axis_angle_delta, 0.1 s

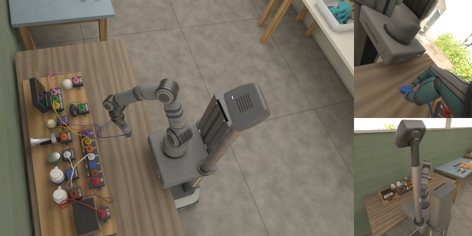R 283 -128 127, -6 -2 -100, -30 95 0, 3, tips 13 29 104, 13 51 105, 5 38 53. Base. Camera 480 496 1556, -30 -39 -87, -93 32 17

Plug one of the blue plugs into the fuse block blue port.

position: 5.7 2.6 0.9; rotation: 0.25 -0.91 -0.33 14.9; gripper: 0.0; thumb: 0.2 1.6 -0.6; index: 0.3 -1.5 -0.6; middle: 0.0 0.0 0.0
base: 0.0 0.0 0.0
